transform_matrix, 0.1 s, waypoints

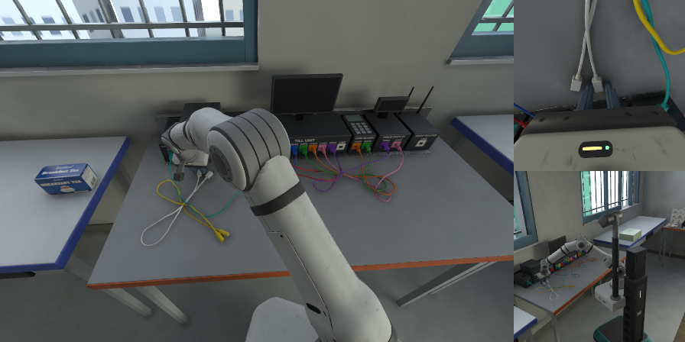R 483 553 15, 33 8 -94, -22 97 1, 22. Base. Head 17 46. Camera 1 174 603, 66 21 -72, 30 -95 0
matrix: -0.916 -0.224 0.333 0.483 -0.209 0.975 0.082 0.553 -0.343 0.005 -0.939 0.015; gripper: 0.022
base: 0.000 0.000 0.000
head: 0.304 0.800

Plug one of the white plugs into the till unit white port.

matrix: -0.914 -0.233 0.331 0.473 -0.218 0.973 0.081 0.547 -0.341 0.001 -0.940 0.013
base: -0.001 0.000 0.000
head: 0.299 0.799
